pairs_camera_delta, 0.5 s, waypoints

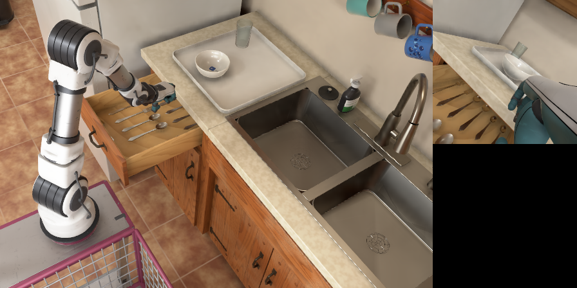R -191 -151 1657, 6 48 87, 62 -70 35, 30, tips 16 16 107, 16 78 108, 6 43 74, -10 40 66. Camera 2121, 7 -64 -76

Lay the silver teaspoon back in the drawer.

position x=+4 y=+122 z=+137 rotation rx=-16.5 ry=-3.3 rz=+2.6 grip=+1 thumb thumb_x=+0 thumb_y=-1 thumb_z=+1 index index_x=+0 index_y=+0 index_z=+0 middle middle_x=+0 middle_y=+0 middle_z=-1 ring ring_x=+0 ring_y=+0 ring_z=+0
